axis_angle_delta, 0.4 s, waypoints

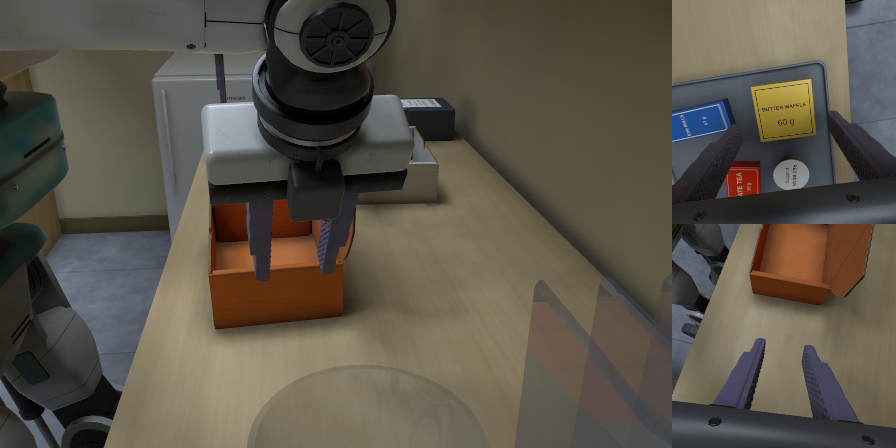R 482 -317 164, -9 52 -85, 98 18 0, 44. L 354 557 93, 0 0 -100, -100 -6 0, 101. Base. Camera 503 -768 401, 3 91 -41, 100 -3 0

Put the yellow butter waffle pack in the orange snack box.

left position: -0.1 0.0 -6.1; rotation: -0.03 -0.26 -0.96 0.5
base: 0.0 0.0 0.0
